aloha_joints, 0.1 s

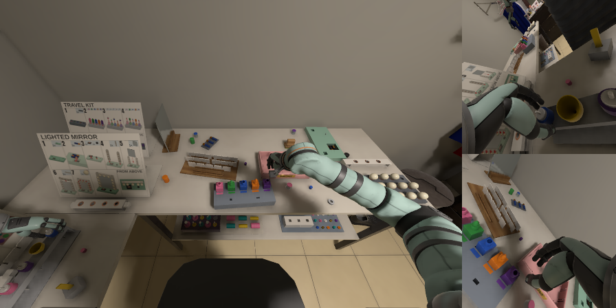R joints 38 48 -42 119 62 -96 80, 457 -163 184, 0 0 -100, 99 17 0, 24, tips 12 21 104, 20 58 106, 5 58 106. L joints 5 66 2 38 140 -108 -81, 261 645 77, 0 0 -100, -46 89 0, 40, tips 13 -13 105, 20 -66 106, 6 -66 105. Torso joints 343. Base. Head 0 45. Camera 93 2 673, 68 0 -73, 0 -100 0
[0.080, 1.150, 0.042, 0.666, 2.444, -1.883, -1.417, 0.50, 0.013, -0.013, 0.105, 0.020, -0.066, 0.106, 0.006, -0.066, 0.105, 0.657, 0.837, -0.732, 2.073, 1.075, -1.674, 1.402, 0.30, 0.012, 0.021, 0.104, 0.020, 0.058, 0.106, 0.005, 0.058, 0.106, 0.343, 0.000, 0.000, 0.000, 0.001, 0.786]

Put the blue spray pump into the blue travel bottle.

[0.079, 1.151, 0.042, 0.670, 2.442, -1.880, -1.417, 0.45, 0.013, -0.016, 0.105, 0.020, -0.062, 0.106, 0.006, -0.063, 0.105, 0.657, 0.837, -0.732, 2.073, 1.075, -1.674, 1.402, 0.31, 0.012, 0.021, 0.104, 0.020, 0.058, 0.106, 0.005, 0.058, 0.106, 0.343, 0.000, 0.000, 0.000, 0.002, 0.786]
